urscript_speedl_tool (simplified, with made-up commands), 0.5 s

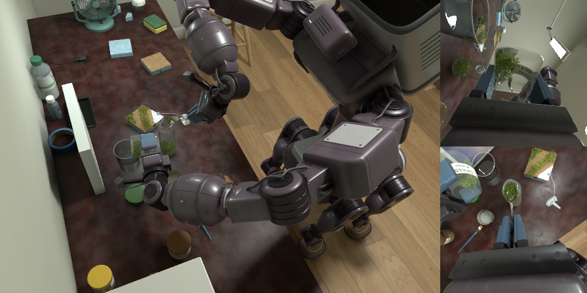R -35 826 775, -61 79 9, 14 0 99, 7. L -164 865 686, -27 1 96, -4 -100 0, 63. Camera 1015, 4 78 62, 100 -5 0

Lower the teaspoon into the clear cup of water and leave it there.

right: speedl(in_tool([0.009, 0.000, -0.002, -0.01, -0.13, 0.00]), a=5)
right: rq_move(255)
left: speedl(in_tool([0.000, 0.000, 0.000, 0.00, 0.00, 0.00]), a=5)
left: rq_move(101)
